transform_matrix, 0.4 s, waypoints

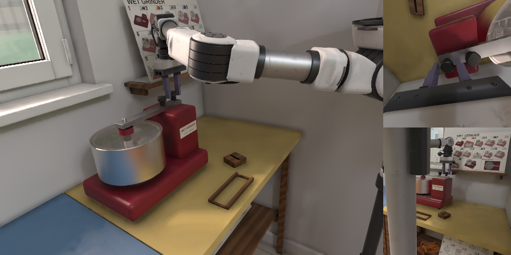R 793 -172 270, 1 0 -100, 39 92 0, 39. Base. Camera 447 638 498, 31 -87 -38, -95 -30 -8
matrix: -0.922 0.387 0.005 0.793 0.387 0.922 -0.004 -0.172 -0.006 -0.001 -1.000 0.270; gripper: 0.039
base: 0.000 0.000 0.000

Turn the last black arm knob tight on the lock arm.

matrix: -0.891 -0.454 0.000 0.793 -0.454 0.891 -0.003 -0.173 0.001 -0.003 -1.000 0.271
